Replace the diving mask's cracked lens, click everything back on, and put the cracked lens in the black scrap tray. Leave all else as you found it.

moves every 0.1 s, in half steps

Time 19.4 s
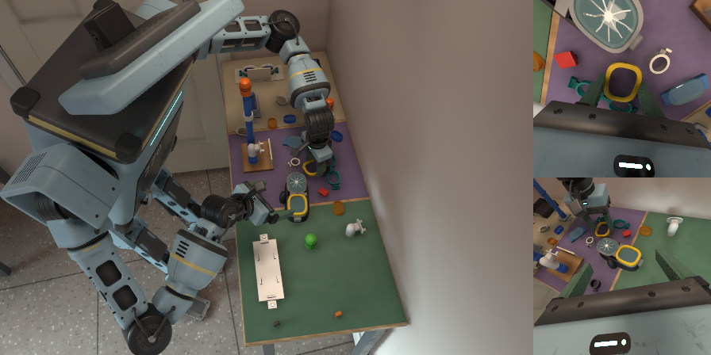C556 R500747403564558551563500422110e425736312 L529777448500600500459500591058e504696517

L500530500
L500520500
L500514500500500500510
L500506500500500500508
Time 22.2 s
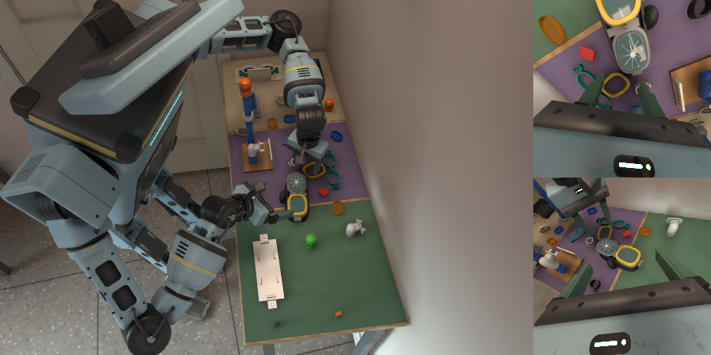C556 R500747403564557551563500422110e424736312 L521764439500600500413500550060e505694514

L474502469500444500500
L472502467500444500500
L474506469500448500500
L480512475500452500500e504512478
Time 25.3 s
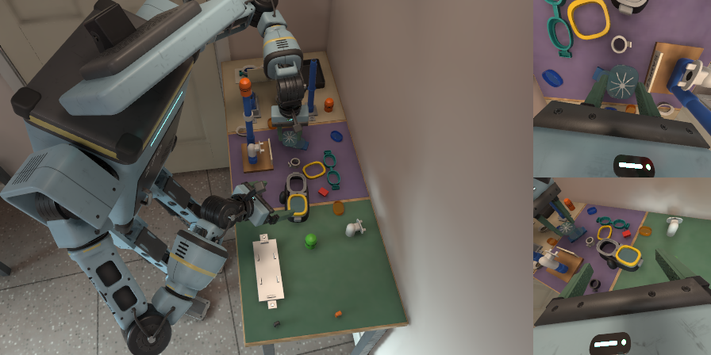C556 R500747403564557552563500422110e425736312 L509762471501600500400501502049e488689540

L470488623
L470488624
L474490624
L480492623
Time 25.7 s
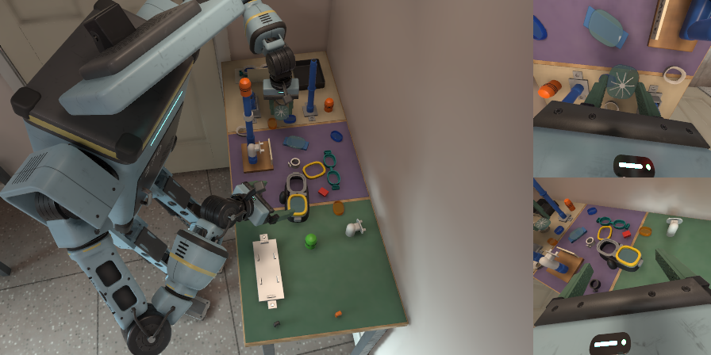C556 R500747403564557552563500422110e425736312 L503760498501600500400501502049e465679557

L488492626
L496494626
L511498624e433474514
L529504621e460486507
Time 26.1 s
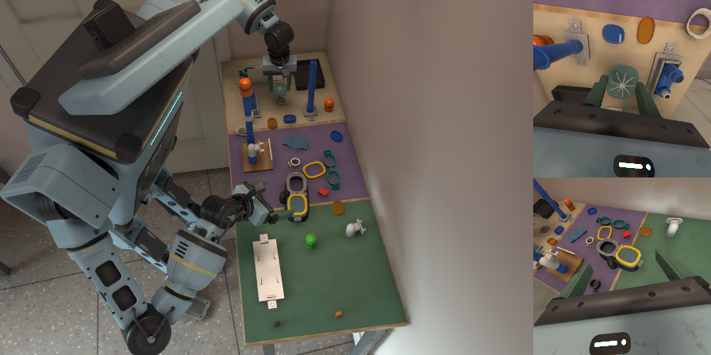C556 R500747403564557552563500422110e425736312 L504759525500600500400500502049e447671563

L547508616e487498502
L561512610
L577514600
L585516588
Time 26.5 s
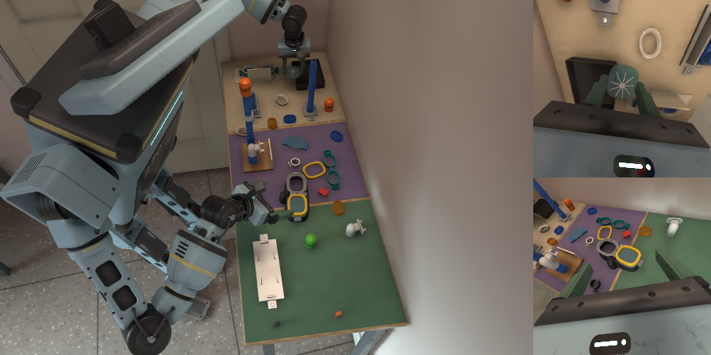C556 R500747403564557551563500422110e425736312 L518761547500600499400500502049e449672562

L582522574502502501500
L572526559
L551530540
L529530521
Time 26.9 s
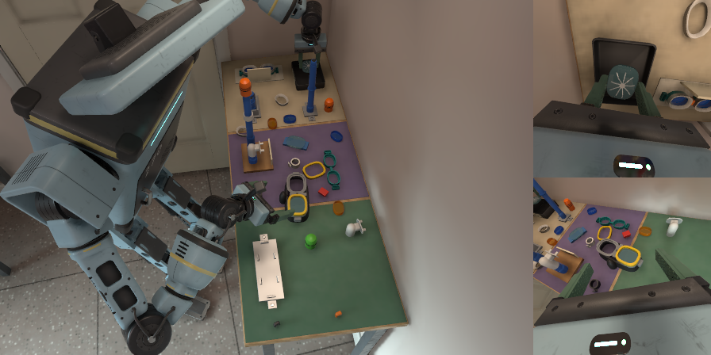C556 R500747403564557551563500422110e425736312 L531767559499600500400499502049e461678559

L512520508
hold
L500502500501500498500
hold
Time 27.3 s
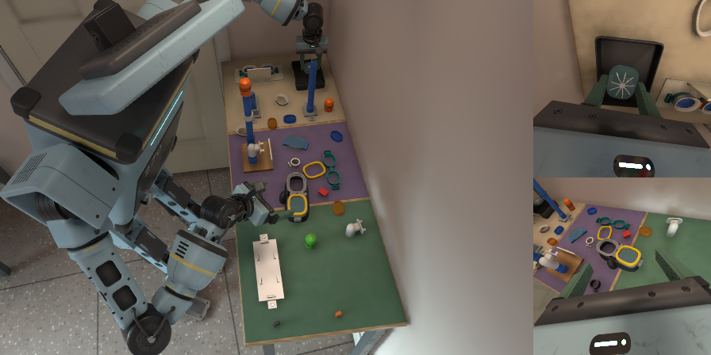C556 R500747403564557552563500422110e425736312 L532769560500600500400500503049e463679558

hold
hold
L494518498
L490538497499500502500
L492546498
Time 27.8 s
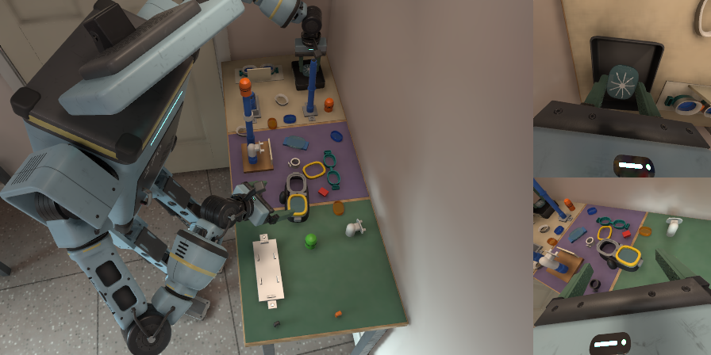C556 R500747403564557552563500422110e425736312 L531773559500600500400500502049e464680557

L498540499
L500530500
L500518500500500500510
L500508500
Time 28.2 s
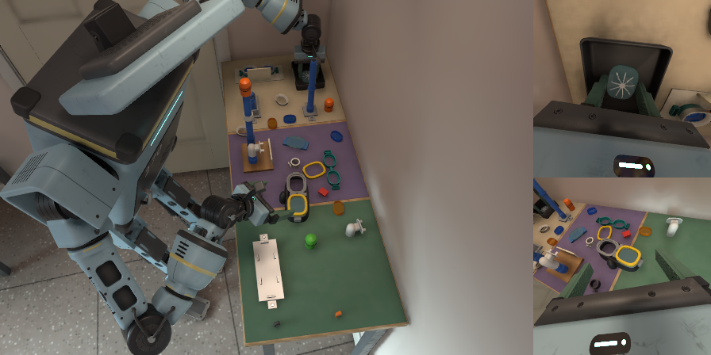C556 R500747403564557551563500422110e425736312 L531780559499600500400499502051e467682556

hold
hold
hold
hold
L500488500
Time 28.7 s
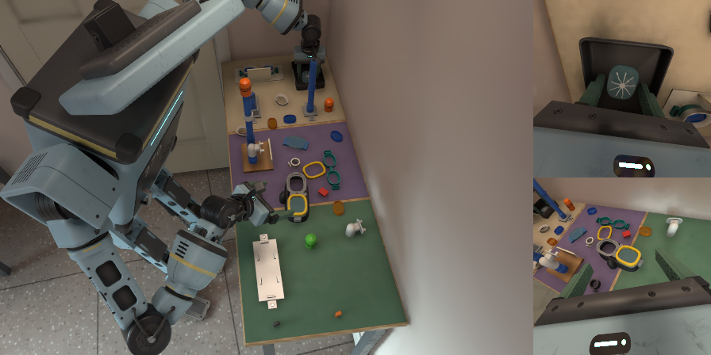C556 R500747403564557552563500422110e425736312 L531780559499600500400499503059e467682556

L500474500
L500460500
L497450497500498500507
L488444490500490500500
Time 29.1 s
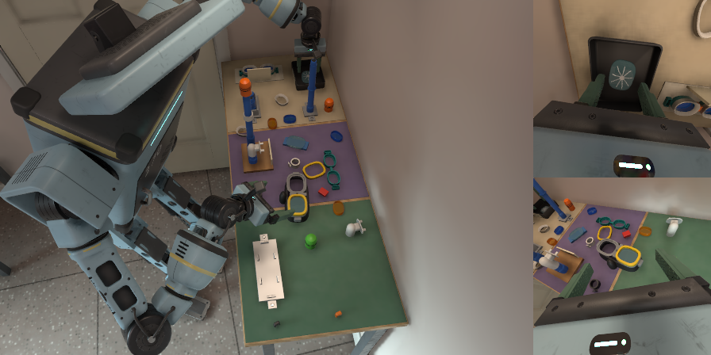C556 R500747403564557552563500422110e425736312 L531772559500600500400500502060e463679558

L474448476500482500500
L450466450500470500500
L428486427498460499500e442476518
L423496408498456499500e448482514
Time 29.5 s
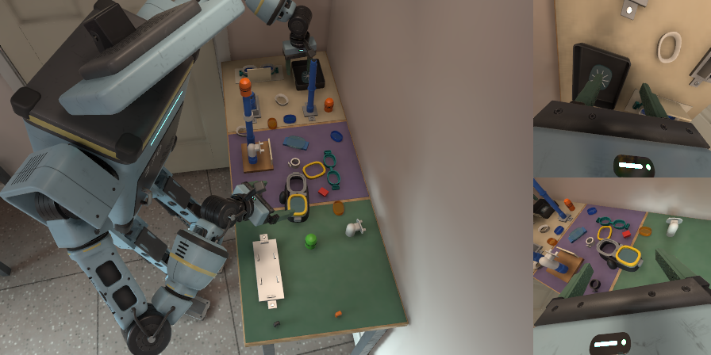C556 R500747403564557552563500422110e425736312 L518764547500600500403500477066e453674561

L428500399500454500500
L440502393499454502500
L452504388498454501500
L469502385498454501500
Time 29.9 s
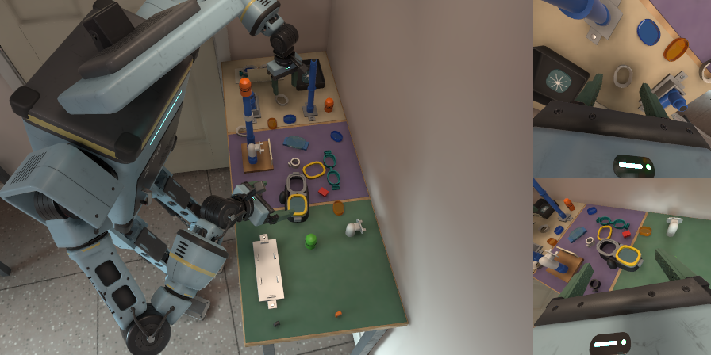C556 R500747403564557551563500422110e424736312 L506764524501600500416501446066e449672562

L483500380499454502500
L501500377500454500500
L515500379500454500500
L529500381498454499500
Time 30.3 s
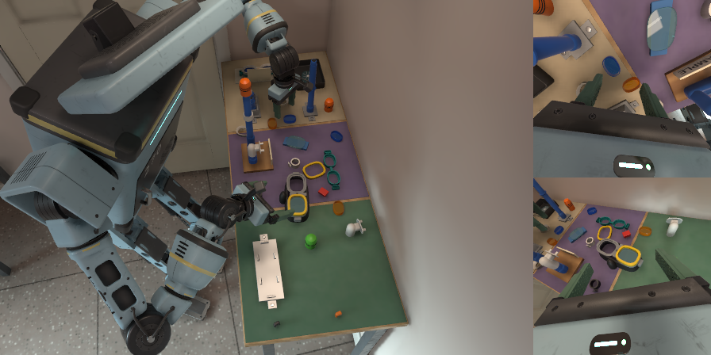C556 R500747403564557551563500422110e424736312 L507764497501600500438501421066e464679558

L540502387498454499500
L542508402500460500500e590536443
L538514420499466502500
L525526451500472500500
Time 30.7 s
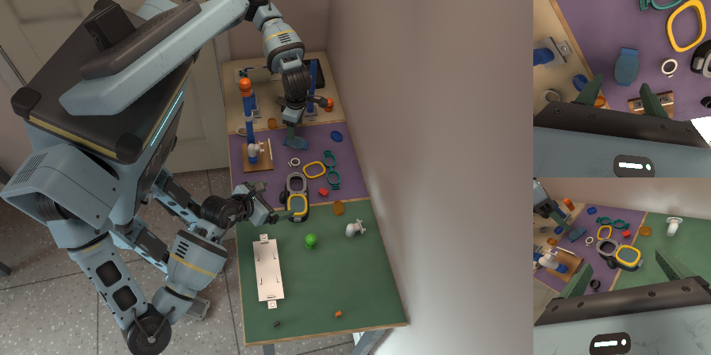C556 R500747403564557551563500422110e425736312 L515767478500600500463500407066e483687546

L510534480498480499500
L501524496498490499500
L502508501
hold
hold
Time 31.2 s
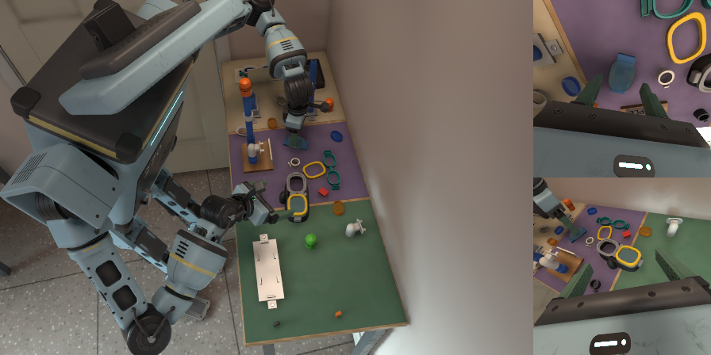C556 R500747403564557552563500422110e425736312 L516771476500600500469500405066e485690543

hold
L499524502500502500500
L499544502500504500500
L498542501
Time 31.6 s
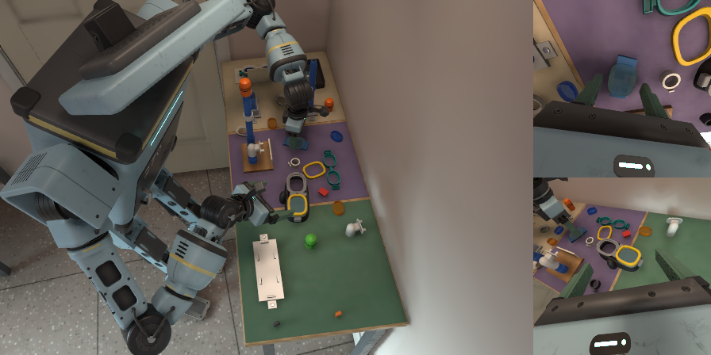C556 R500747403564557551563500422110e424736312 L516777477500600500467500405066e486692542

L500524500
hold
L500502500
L500500500500500500480
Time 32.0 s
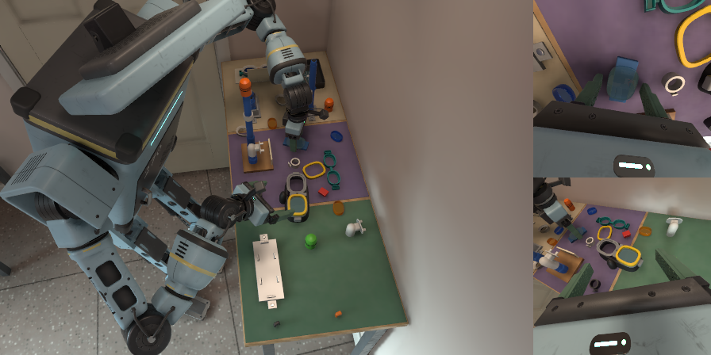C556 R500747403564557552563500422110e425736312 L516779477500600500467500405065e486693541

hold
hold
hold
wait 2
L500488500
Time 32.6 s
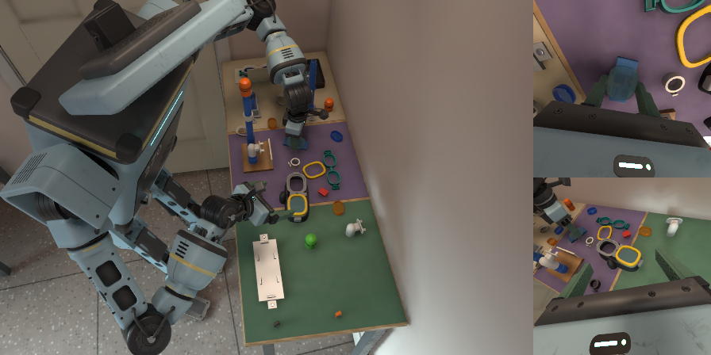C556 R500747403564557552563500422110e425736312 L516779477500600500467500405049e486693541

L500474500500502500500
L499456496500514500500
L498446485500528500500
L499450462500542500500
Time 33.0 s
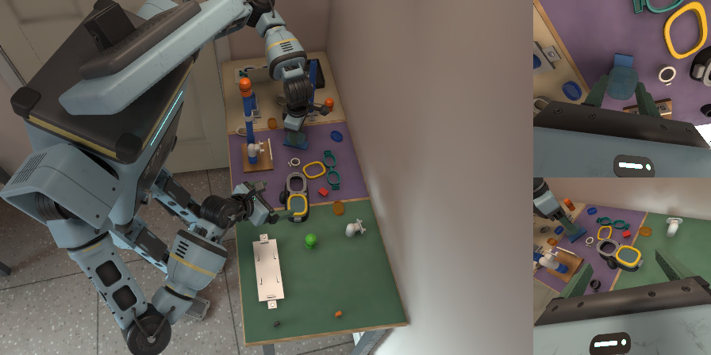C556 R500747403564557552563500422110e425736312 L516770475501600500458500409049e486690543

L499464441502550501500e537494467
L498478429502552501500
L497488426500552500500
L495496424500554500500
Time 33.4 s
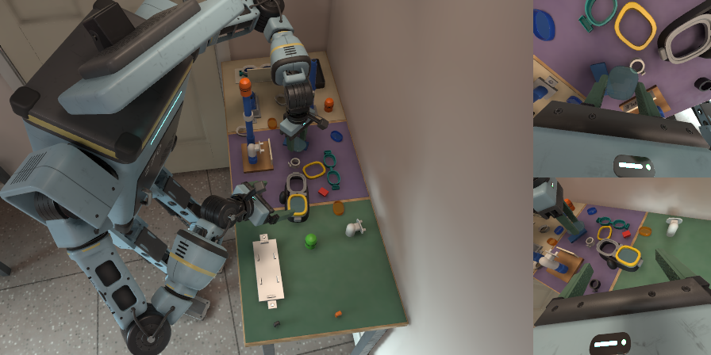C556 R500747403564557551563500422110e424736312 L515765461500600500427500432049e494691534

L498498422500554500500
L498500422500554500500
L497502424500552500500e541506433
L497504426500552500500e537504432
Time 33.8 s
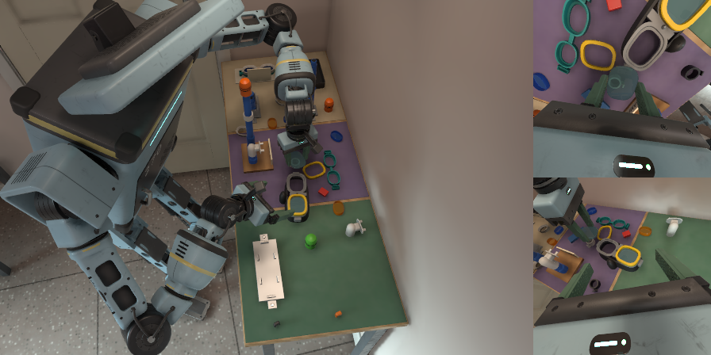C556 R500747403564557551563500422110e424736312 L514765445500600500406500465049e503693520

L497506426500552500500e533506431
L499514441500544500500
L499522460500536500500
L499520481500520500500
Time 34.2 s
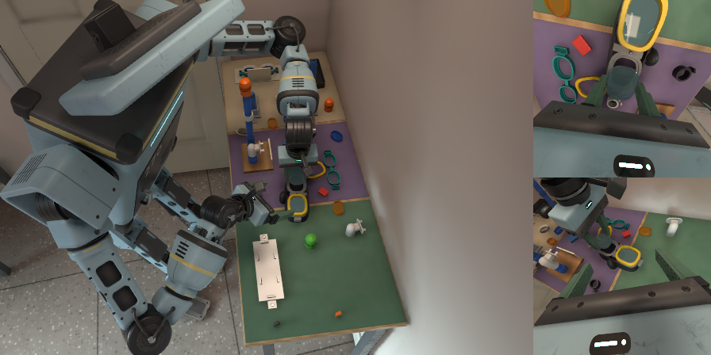C556 R500747403564557551563500422110e425736312 L514768432500600500400500499049e508695507

L499516496
L500510500498500499500
hold
hold
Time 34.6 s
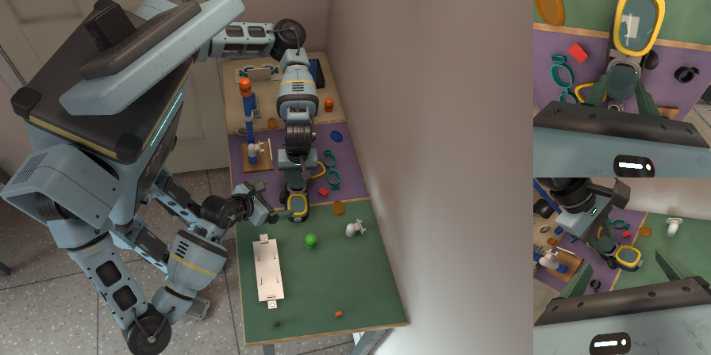C556 R500747403564557552563500422110e425736312 L514770432500600500400500501049e508696507

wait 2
L499506498
L499510496500502500500
L501512498
L500512500
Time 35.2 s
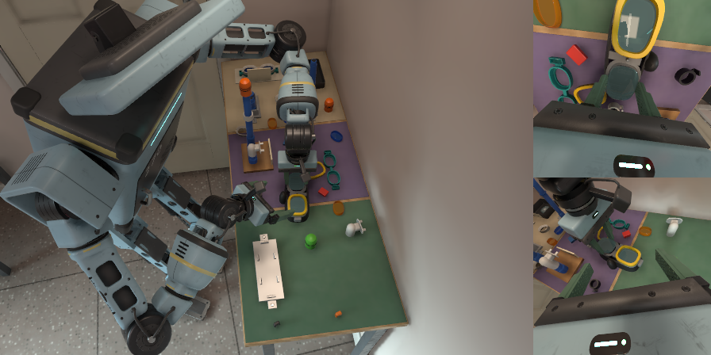C556 R500747403564557552563500422110e425736312 L514771431500600500400500502049e508697506

L500510500
L500508500
hold
hold
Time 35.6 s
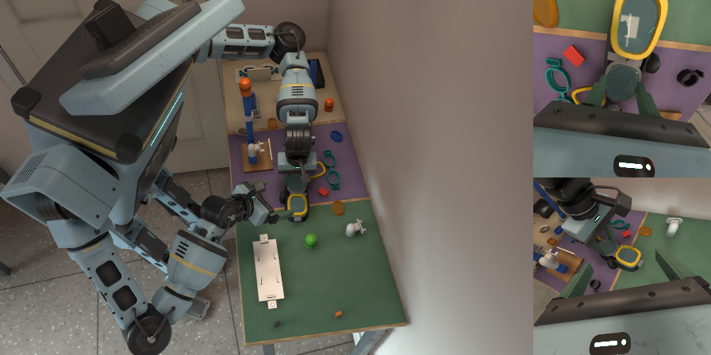C556 R500747403564557551563500422110e425736312 L514773431500600500400500502049e508698506

hold
L502500501500500500510
hold
L500500500
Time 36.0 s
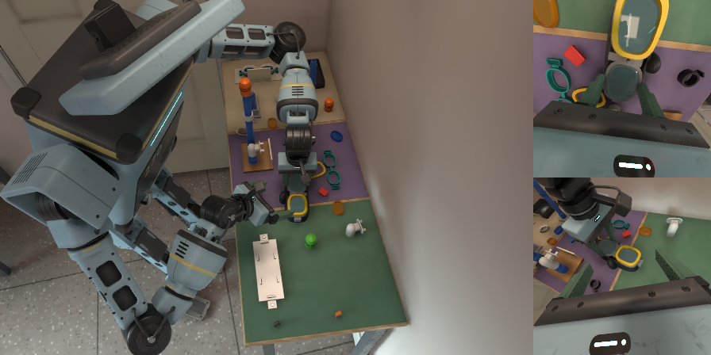C556 R500747403564557552563500422110e425736312 L514773431500600500400500502059e508698506

hold
L500494500
L500482500
L503470503500508500515
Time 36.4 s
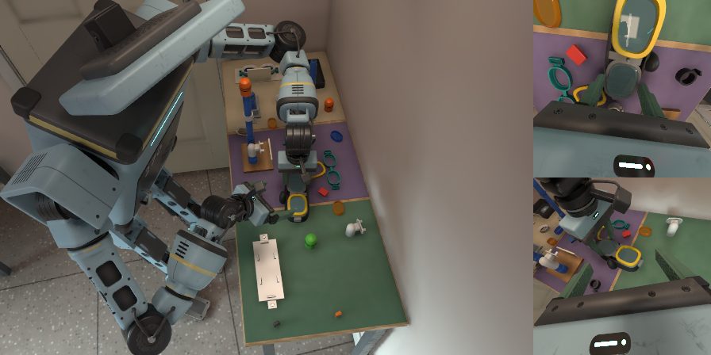C556 R500747403564557552563500422110e425736312 L514771431500600500400500503061e508697506

L507462511500522500500
L517466520502538501500
L527478529502548501500
L531490536500554500500e494474527
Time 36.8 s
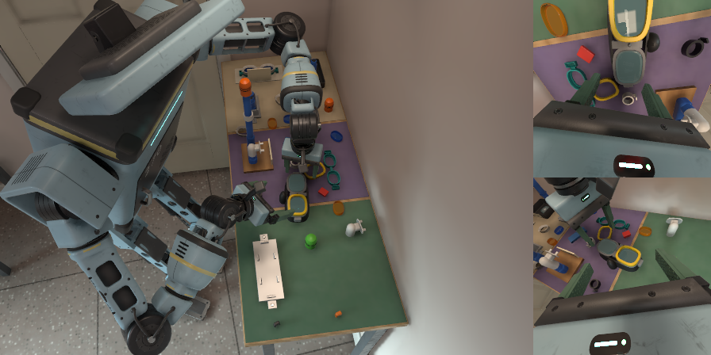C556 R500747403564557552563500422110e425736312 L518765436500600500405500532074e508693510

L532496539500556500500
L532500539500554500500
L533504537500554500500
L532512534501556498500
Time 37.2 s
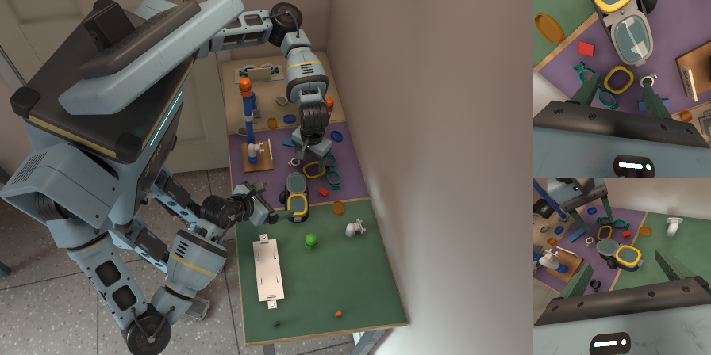C556 R500747403564557552563500422110e424736312 L525765444500600500426500567074e506689516

L526524531500556500500
L518534524500554500500
L509536511500548500500
L503530503501536498500e502504492
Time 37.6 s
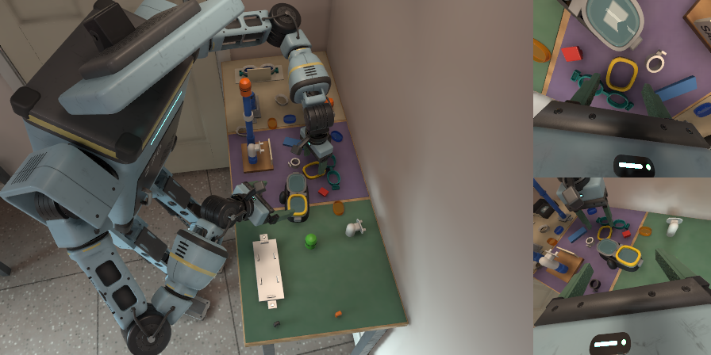C556 R500747403564557551563500422110e424736312 L529771448500600500453500588074e505691518

L502516501
L502502501500504500500
hold
hold
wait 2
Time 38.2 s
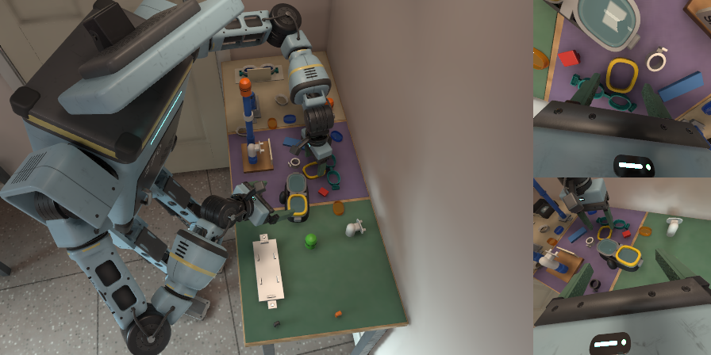C556 R500747403564557552563500422110e424736312 L529773448500600500460500591074e505691517

L500522500
L502544499500498500500
L502542499
L502522501
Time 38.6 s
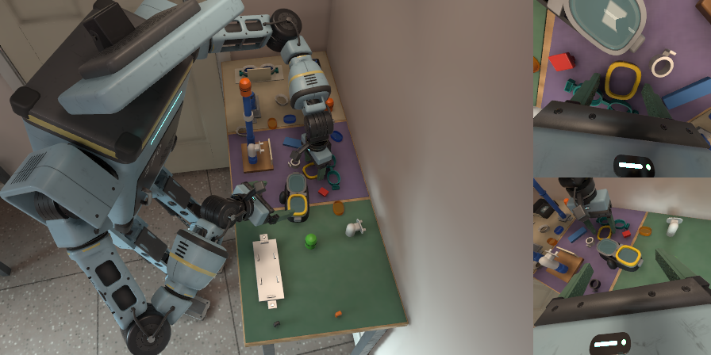C556 R500747403564557551563500422110e424736312 L529780448500600500459500591074e505694515

hold
L500502500
L500500500500500500474
hold
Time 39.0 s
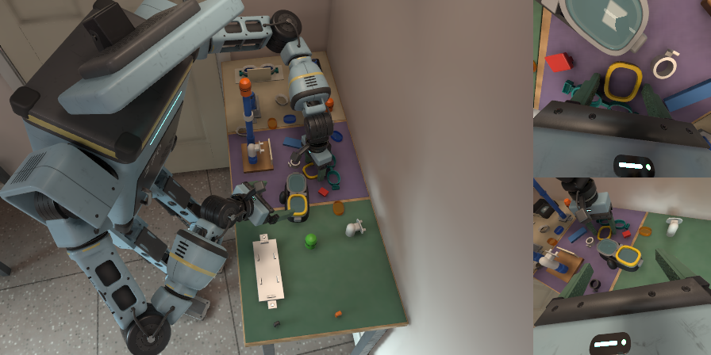C556 R500747403564557552563500422110e424736312 L529781448500600500459500591074e505694515

hold
hold
hold
hold
L500486500
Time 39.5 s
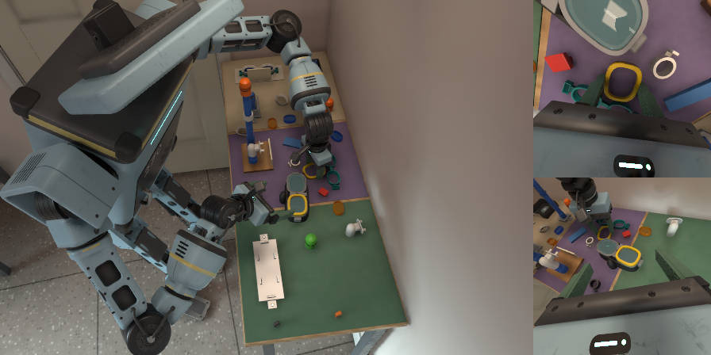C556 R500747403564557552563500422110e424736312 L529781448500600500459500591058e505694515

L500470500
L500450500
L499438498500498500500
L494442492500486500500
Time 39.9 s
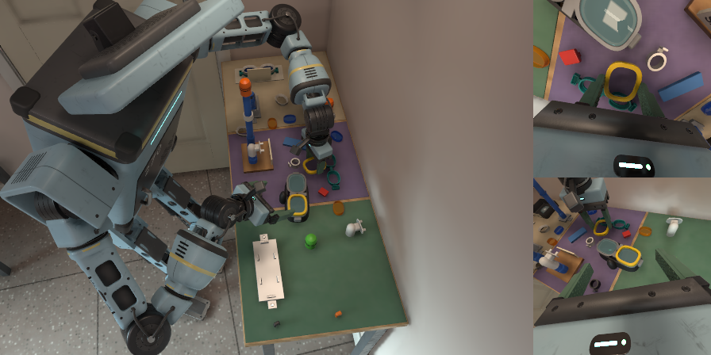C556 R500747403564557552563500422110e424736312 L529771448501600500458501591058e505690517

L487458486500470500500
L479476479500458500500e507490492
L475486472500450500500
L473494471499446502500
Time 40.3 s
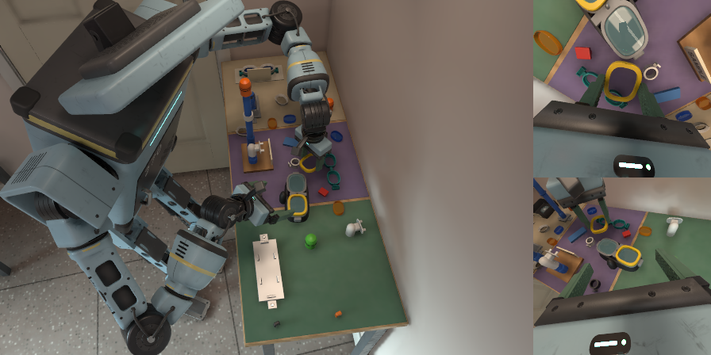C556 R500747403564557551563500422110e424736312 L525765444501600500434501575058e506688516

L472498469499446502500
L472502469500448500500
L474502469500448500500
L474502469500446500500
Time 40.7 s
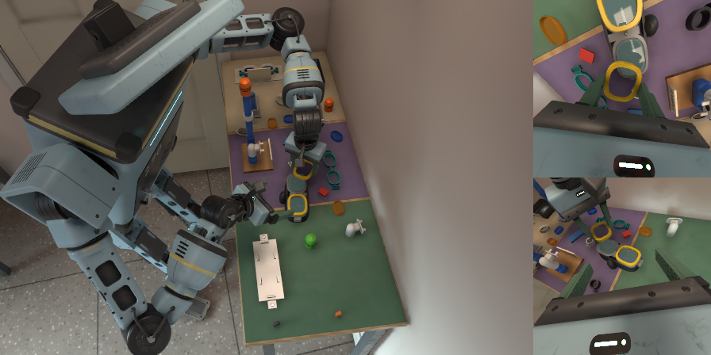C556 R500747403564557551563500422110e424736312 L519764437501600500410501544058e507691512

L473506471500446500500e507510477
L476512474500446500500
L483518480500452500500
L491520489500470500500
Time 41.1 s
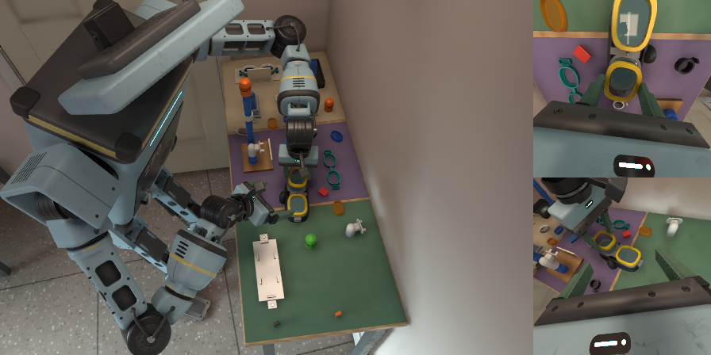C556 R500747403564557552563500422110e424736312 L515766432501600500401500511058e508694507

L497516497
hold
hold
L500500500500500500500
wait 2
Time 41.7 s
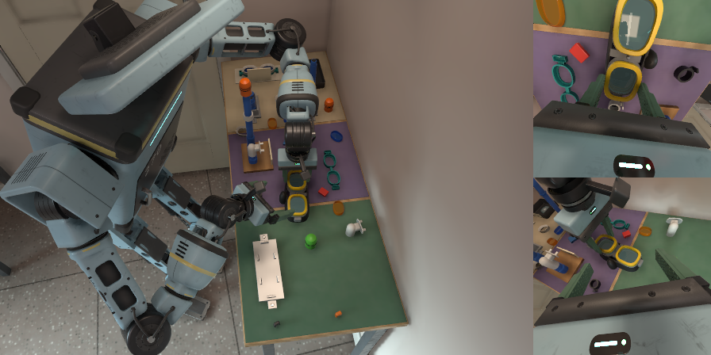C556 R500747403564557552563500422110e424736312 L514769432501600500400501502058e508696506

L500504500
L500510500
L500512500
L500512500
